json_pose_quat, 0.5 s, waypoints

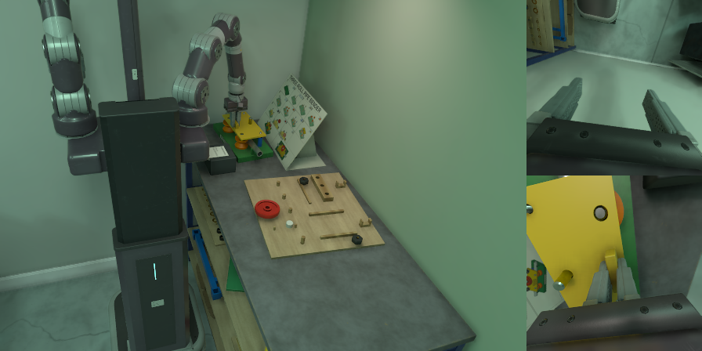R 362 -447 107, 0 -1 -100, -11 99 -1, 14. L 387 207 366, 0 0 -100, 0 100 0, 94. Base. Camera -1322 80 1082, 76 -31 -58, -32 -94 8
{"right": {"position": [0.362, -0.447, 0.107], "rotation": [0.000, -0.054, 0.999, -0.003], "gripper": 0.014}, "left": {"position": [0.387, 0.207, 0.366], "rotation": [0.001, 0.000, -1.000, -0.001], "gripper": 0.094}, "base": [0.000, 0.000, 0.000]}

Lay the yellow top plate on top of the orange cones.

{"right": {"position": [0.362, -0.447, 0.098], "rotation": [-0.001, -0.056, 0.998, -0.005], "gripper": 0.000}, "left": {"position": [0.387, 0.208, 0.366], "rotation": [0.001, 0.000, -1.000, 0.000]}}
